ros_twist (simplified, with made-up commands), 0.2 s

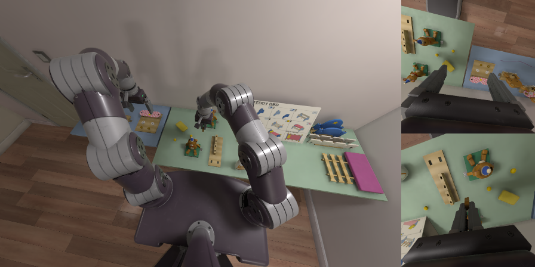R 469 55 216, 1 0 -100, 10 99 0, 9. L 419 376 383, 0 0 -100, 0 100 0, 94. Base. Camera 10 11 916, 50 7 -86, 14 -99 0

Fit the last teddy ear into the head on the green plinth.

right_twist: {linear: {x: -0.003, y: 0.150, z: 0.018}, angular: {x: -0.01, y: 0.00, z: 1.40}}
right_gripper: {position: 0.000}
left_twist: {linear: {x: 0.000, y: 0.000, z: 0.000}, angular: {x: 0.00, y: 0.00, z: 0.00}}
left_gripper: {position: 0.094}
cmd_vel: {linear: {x: 0.000, y: 0.000}, angular: {z: 0.00}}
